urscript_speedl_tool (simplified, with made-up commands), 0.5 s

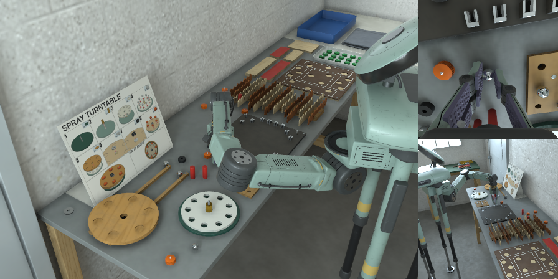R 34 966 1289, 1 100 0, 73 0 -68, 18. Base. Camera 992, 0 56 83, 100 1 0

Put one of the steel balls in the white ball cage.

speedl(in_tool([-0.003, 0.000, -0.055, 0.00, 0.00, -0.02]), a=5)
rq_move(255)
set_base([0.000, 0.000, 0.000])
